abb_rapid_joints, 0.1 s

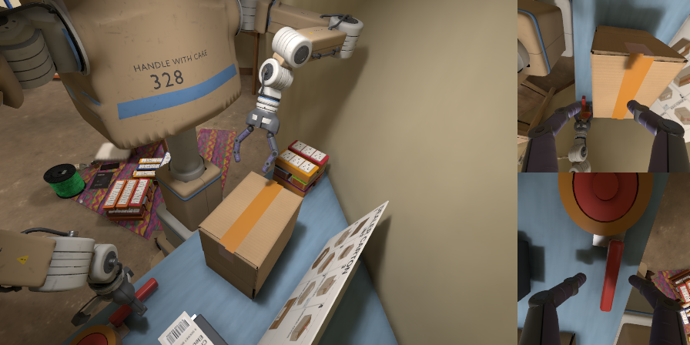R joints 66 57 -122 106 -41 -25 -57, 235 -376 61, 1 0 -100, -99 -15 -1, 64, tips 0 -34 146, 0 46 147. L joints 85 24 -91 133 -65 -20 26, 273 36 300, 11 -47 -87, 97 23 0, 69, tips 0 43 146, 0 -42 146. Torso joints 721. Base. Camera 574 -347 741, -41 58 -70, 77 63 7
T_ROB_R: MoveAbsJ [65.9,57.3,-121.6,106.0,-40.9,-25.4,-57.5], vmax, fine, tool0;
T_ROB_R: g_MoveTo 63.5;
T_ROB_R: Set_thumb [0.0,-34.4,145.9];
T_ROB_R: Set_index [0.0,45.8,146.7];
T_ROB_L: MoveAbsJ [85.0,24.0,-91.1,132.9,-64.8,-20.2,26.4], vmax, fine, tool0;
T_ROB_L: g_MoveTo 69.2;
T_ROB_L: Set_thumb [0.0,43.4,146.2];
T_ROB_L: Set_index [0.0,-42.5,146.5];
Set_torso [721.2];
Set_base [0.0,0.0,0.0];

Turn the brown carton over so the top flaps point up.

T_ROB_R: MoveAbsJ [70.0,60.6,-119.8,110.6,-44.3,-23.8,-56.8], vmax, fine, tool0;
T_ROB_R: g_MoveTo 73.3;
T_ROB_R: Set_thumb [0.0,-43.1,145.9];
T_ROB_R: Set_index [0.0,45.0,146.7];
T_ROB_L: MoveAbsJ [83.2,30.8,-90.7,126.8,-62.5,-14.4,10.2], vmax, fine, tool0;
T_ROB_L: g_MoveTo 69.9;
T_ROB_L: Set_thumb [0.0,43.6,146.2];
T_ROB_L: Set_index [0.0,-42.9,146.5];
Set_base [0.0,-0.1,0.0];
